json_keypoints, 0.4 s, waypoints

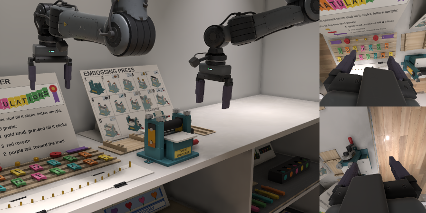R 76 -148 194, 5 0 -100, -100 -1 -5, 94. L 400 246 253, 10 0 -99, -29 -96 -3, 94. Base. Camera -635 790 413, 70 -69 -20, -70 -71 1
{"right": {"points": [69.7, -148.5, 313.4, 132.5, -147.5, 196.4, 18.8, -148.6, 190.8]}, "left": {"points": [387.6, 245.7, 371.9, 383.5, 191.2, 250.8, 416.4, 300.3, 254.2]}, "base": [0.0, 0.0, 0.000]}

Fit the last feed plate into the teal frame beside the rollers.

{"right": {"points": [63.3, -175.5, 322.4, 120.5, -174.9, 202.5, 6.6, -175.8, 202.3]}, "left": {"points": [387.5, 245.8, 372.0, 383.4, 191.3, 250.9, 416.3, 300.4, 254.4]}}
